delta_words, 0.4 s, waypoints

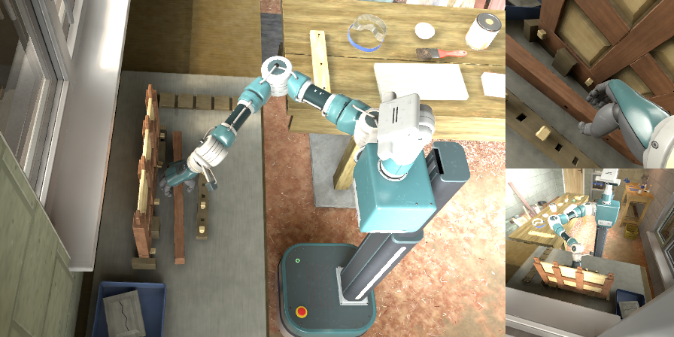R -84 1542 789, 1 100 1, -98 1 -21, 47, tips 15 16 124, 21 78 126, 4 78 126, -13 78 122, -27 80 109. Base. Camera 1615, 8 86 50, 100 -10 0

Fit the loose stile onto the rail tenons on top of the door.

R left 2 down 24 near 1 tipnear 1 close 15t500506500i500490500m500491500r500492500l500494500 B500500500
